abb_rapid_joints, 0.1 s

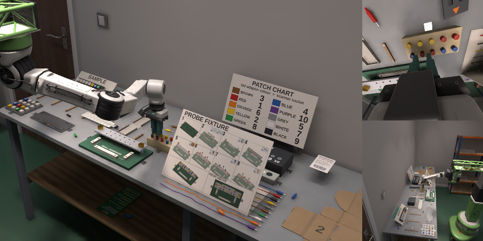R joints 72 75 -101 94 74 -81 25, 812 -283 85, 0 0 -100, 0 -100 0, 21. Torso joints 472. Base. Camera -480 -1333 1079, 71 50 -49, 59 -81 3
MoveAbsJ [71.9,75.4,-100.8,94.3,74.2,-80.6,25.2], vmax, fine, tool0;
g_MoveTo 21.0;
Set_torso [471.8];
Set_base [0.0,0.0,0.0];

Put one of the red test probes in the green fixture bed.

MoveAbsJ [71.5,74.3,-101.4,93.1,73.2,-79.9,24.8], vmax, fine, tool0;
